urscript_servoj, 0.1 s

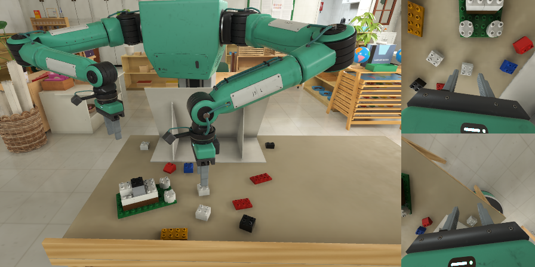R joints 80 43 -97 122 -104 82 110, 452 -150 847, -1 0 -100, -49 -87 0, 46. L joints 85 42 -108 104 81 -70 -1, 553 197 799, 0 -1 -100, -90 -43 0, 46. Torso joints 611. Base. Camera 1081 336 1211, -86 -23 -45, -25 97 -1
servoj([1.3909, 0.7500, -1.6984, 2.1328, -1.8153, 1.4308, 1.9196]) # right
rq_move(149) # right
servoj([1.4801, 0.7288, -1.8814, 1.8079, 1.4115, -1.2201, -0.0129]) # left
rq_move(147) # left
set_torso([0.611])
set_base([0.000, 0.000, 0.0000])

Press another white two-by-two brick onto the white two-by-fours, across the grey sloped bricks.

servoj([1.4798, 0.7276, -1.8810, 1.8074, 1.4117, -1.2204, -0.0122]) # left
set_base([0.000, 0.000, -0.0002])
